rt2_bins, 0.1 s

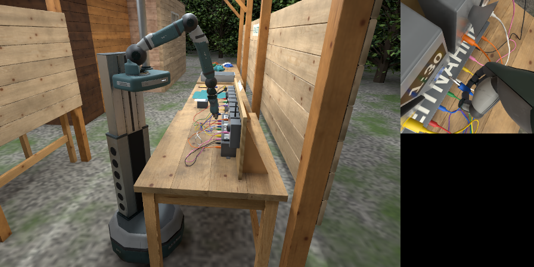R 376 374 1002, -14 63 -76, 32 -70 -64, 2, tips 18 34 106, 18 58 108, 7 45 63. Base. Camera 1137 -913 1509, -53 75 -39, 82 58 1

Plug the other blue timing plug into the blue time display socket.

0 131 130 127 126 129 133 254 128 128 128 128 128 128 128 128 128 128 128 128
